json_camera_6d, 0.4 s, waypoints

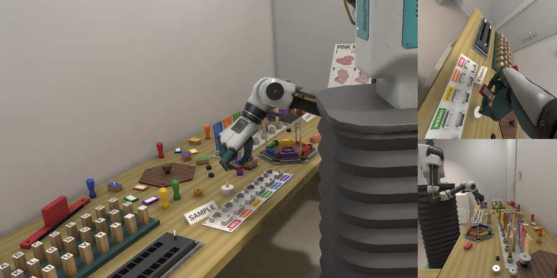R 70 79 1145, -7 86 50, -77 27 -58, 11, tips 18 28 107, 18 65 107, 6 44 68, -10 42 60, -21 41 55. Base. Camera 546, -10 -94 -32
{"arm": {"position": [0.070, 0.079, 1.145], "rotation": [0.637, 0.424, -0.644, -0.767, 0.274, -0.579], "gripper": 0.011, "thumb": [0.018, 0.028, 0.107], "index": [0.018, 0.065, 0.107], "middle": [0.006, 0.044, 0.068], "ring": [-0.010, 0.042, 0.060], "little": [-0.021, 0.041, 0.055]}, "base": [0.000, 0.000, 0.000]}

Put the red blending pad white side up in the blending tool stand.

{"arm": {"position": [0.069, 0.080, 1.144], "rotation": [0.644, 0.421, -0.639, -0.762, 0.276, -0.586], "gripper": 0.008, "thumb": [0.018, 0.030, 0.106], "index": [0.018, 0.062, 0.106], "middle": [0.006, 0.044, 0.068], "ring": [-0.010, 0.042, 0.060], "little": [-0.021, 0.040, 0.055]}, "base": [0.001, 0.000, 0.192]}
